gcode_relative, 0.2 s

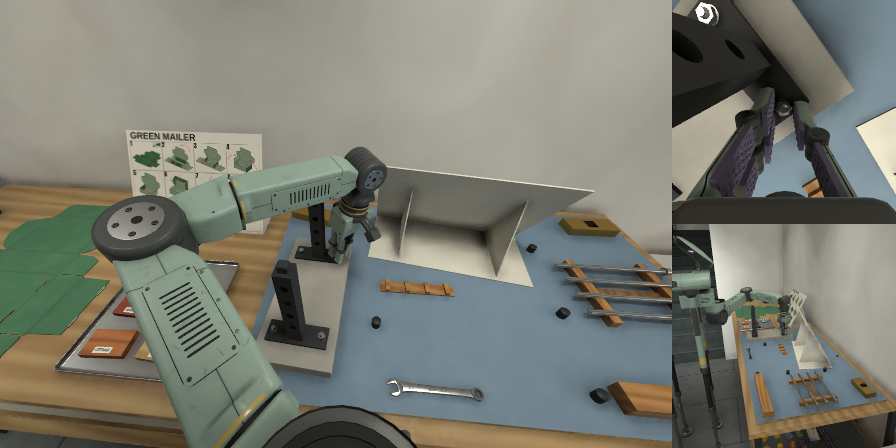R 692 7 68, 2 18 -98, 68 -73 -12, 17. Base. Camera 240 3 557, 75 3 -66, 3 -100 0

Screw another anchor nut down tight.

G91 G1 X1.8 Y-0.6 Z0.1 A-1.0 B-4.3 C23.5 S17.4
